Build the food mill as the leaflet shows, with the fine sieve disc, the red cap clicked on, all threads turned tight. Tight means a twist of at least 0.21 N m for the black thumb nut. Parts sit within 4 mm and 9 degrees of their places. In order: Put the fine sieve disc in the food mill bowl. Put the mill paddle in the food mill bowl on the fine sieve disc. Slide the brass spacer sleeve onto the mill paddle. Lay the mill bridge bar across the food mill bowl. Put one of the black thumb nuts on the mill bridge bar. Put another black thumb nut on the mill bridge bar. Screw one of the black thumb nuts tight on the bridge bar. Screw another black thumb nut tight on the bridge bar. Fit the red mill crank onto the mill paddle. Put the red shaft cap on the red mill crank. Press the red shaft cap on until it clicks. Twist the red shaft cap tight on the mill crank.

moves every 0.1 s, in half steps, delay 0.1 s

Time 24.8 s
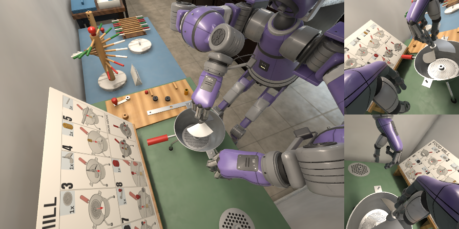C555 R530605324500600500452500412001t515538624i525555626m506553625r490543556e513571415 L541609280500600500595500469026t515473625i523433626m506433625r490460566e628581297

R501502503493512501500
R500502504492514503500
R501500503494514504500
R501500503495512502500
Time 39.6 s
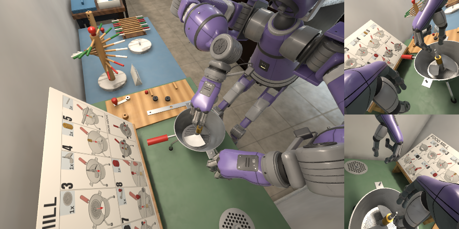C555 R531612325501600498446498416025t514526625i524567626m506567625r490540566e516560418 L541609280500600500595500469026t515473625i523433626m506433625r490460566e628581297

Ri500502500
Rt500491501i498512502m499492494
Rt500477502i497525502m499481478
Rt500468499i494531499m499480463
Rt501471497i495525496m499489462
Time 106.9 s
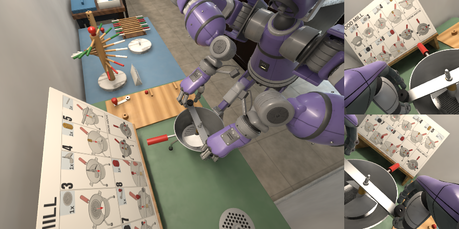C555 R523621350500600500415500447031t515523624i524569625m506570625r490540564e513555431 L538621299500600500585499552031t515476624i524430625m506431626r490459562e633576297

R497500501500398500500 L498500499500396500500r500500501
R497500501501408498500e490524537 L498500499498406499500r500500501e420478528
R498500499499418497500 L500502500499414497500
R498500499498432499500 L502498501501430498500
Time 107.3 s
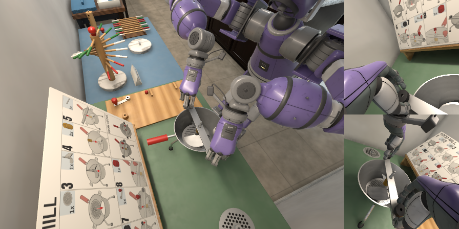C555 R523621351499600501475501403031t515523624i524569625m506570625r490540566e509560446 L538621299499600500526500597030t515476624i524430625m506431626r490460565e618574301

R496502498498462499500 L499502502501462498500
R499500497 L500502500
hold
hold
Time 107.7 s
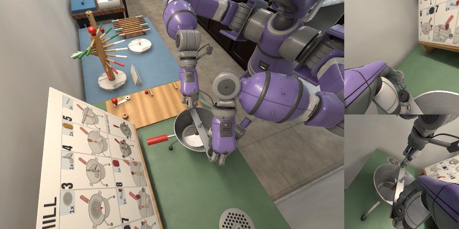C555 R522621350500600499507499400031t515523624i524569625m506570625r490540566e507565448 L538621299500600500493500600030t515476624i524430625m506431626r490460566e609573305

Rt500504500i500497500m500496500 Lt500497500i500504500m500504500
Rt500505500i500496500m500495500 Lt500496500i500505500m500506500
Rt500505500i500496500m500495500 Lt500496500i500505500m500506500
Rt500499500i500496500m500495500 Lt500496500i500505500m500506500
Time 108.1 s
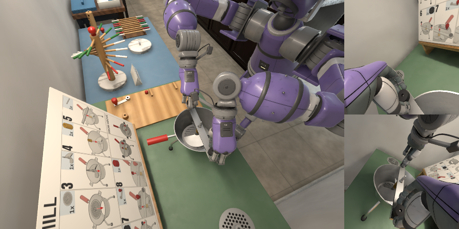C555 R522621350500600500507500400026t515526624i524567625m506567626r490540566e507565448 L538621299500600500493500600025t515474624i524434626m506434626r490460566e609573305

Rt500499500i500496500m500495500 Lt500501500i500501499m500501499
R500500500500506500500i500495500m500499500 L500500500500506500500t500497499i499503499m500503498
R499502502502534501500i500495500 L499500502500534500500t500492498i499504499m500504498r500500497
R501502503503564499500t500505499i499499500m500497499e504486491 L499500502500564500500t501489497i499506499m500505498e554496476
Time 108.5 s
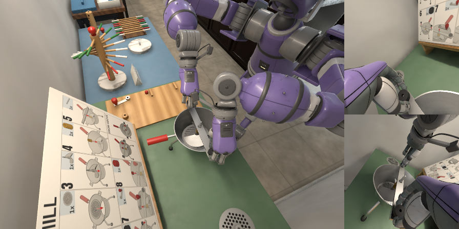C555 R522621350500600499505499400023t515525625i524563625m506563626r490540566e508564448 L538621298500600500495500600022t515473624i524435625m506436625r490460566e610573304

R502500501500582500500t501509498i499498499m500494498r500501498e499510473 L500500500500582500500m500505498r500500497
R500502500500598500500t501510497i499496498m500492497r500500497 L500500500500598500500i499507498m500506498r500500497
R497502501500606500500t501509498i499495498m500491497r500500497 L500500500502604501500t500490498
R500500500500606500500t500509498r500500497 L502500501502606501500m500505498r500500497e573518482
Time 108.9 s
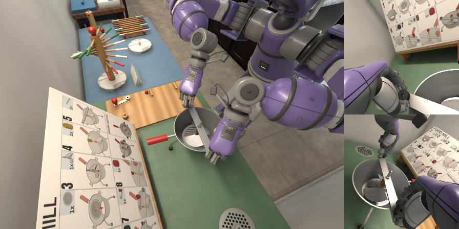C555 R522621350500600500448501415020t515528624i524562625m506564626r490540564e508563442 L538621299500600500552500585020t516471624i524436626m506437625r490460562e624574299

R500500500500604500500r500500497 L501500503500604500500r500500497
R499500502500600500500t500510498r500500497e534482412 L499500502500598500500
R501500503502596501500r500501497e541480417 L499500502502596501500r500499498
R501500503502592501500 L499498502502592501500
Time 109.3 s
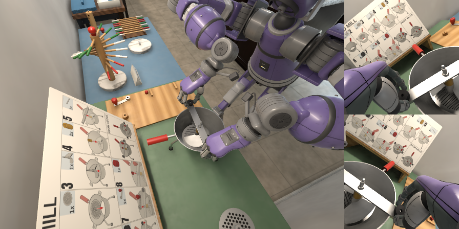C555 R522621350501600500403500477019t516528624i524561625m506564626r490540560e514558423 L538621298501600500597499524020t515471624i524436625m506437625r490460558e636578296

R501500503500594500500 L499498502500594500500
R501502503500596500500r500501498e540500434 L501500503500600500500r500499499
R501502503500596500500e545488441 L501500503499604502500
R502500501500566500500 L501498503501572503500
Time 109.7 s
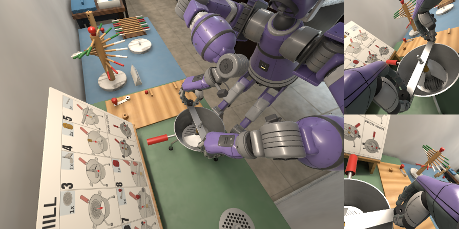C555 R522621350500600500411500546019t516528624i524562625m506564626r490542558e522558408 L538621298501600500589499455020t515471624i524436625m506437625r490458557e629583297

R502500501500528500500 L501498503500530500500r500499499
hold
Rt498510498i499496499r500501499
Rt498508498i499497499m500493497 Lt501491498i500505499m500504499
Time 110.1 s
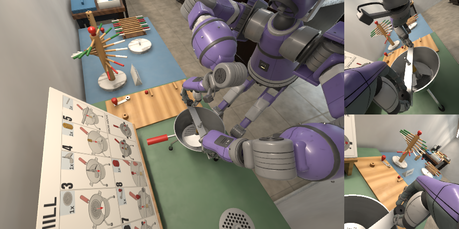C555 R522621350500600500429500570019t516528624i524562625m506564626r490542556e526557403 L538621299500600500570500429020t515472624i523436625m506437625r490457556e621584299

Rt499503499i500499500m500497499 Lt500496499i500502499m500502499
Rt500499500i500501500m500501500r500499501 Lt500501500i500499500m500499500
Lt500501500
R502500501500496500500t500498500i500502500m500502500 L502500501500496500500t500502500i500498500m500498500
R500500500500464500500t500498500i500502500m500502500e495484517 L500500500500462500500t500502500i500497500m500498500
R500500500500424500500t500495500i500505500m500505500 L500500500498422499500t501503500i500496500m500496500
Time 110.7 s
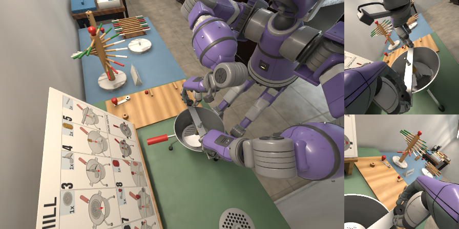C555 R522621350500600500428499569023t516527624i524564625m507566626r490542556e526557403 L538621299500600500571500429024t515474624i524435625m506435625r490457556e622584299

R502498501500406500500t500497500i500505500m500504499r500499504 L502498501500404500500e571476487
R502500501500404500500t499499500r500498506 L502498501499402502500t500501500m500497500r500501503
R498500499498408499500r500498506 L500500500499406502500i500499500r500502506
R498500499499408497500r500500505e464496576 L499500502502406501500r500503507
